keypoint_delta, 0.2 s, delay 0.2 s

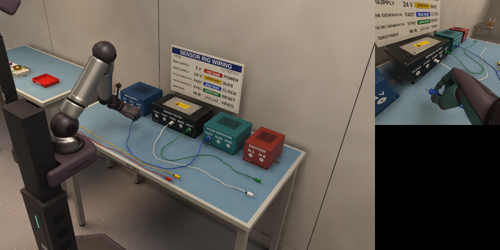R -255 985 1660, 16 83 54, 96 0 -28, 2, tips 16 35 124, 16 58 126, 6 45 64, -10 43 57, -22 42 52. Base. Camera 1077, 2 53 85, 100 -3 0

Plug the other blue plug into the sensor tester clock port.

R541520533540502484527502478t501507498i501493498m500500500r500500499l501499500 B500500500
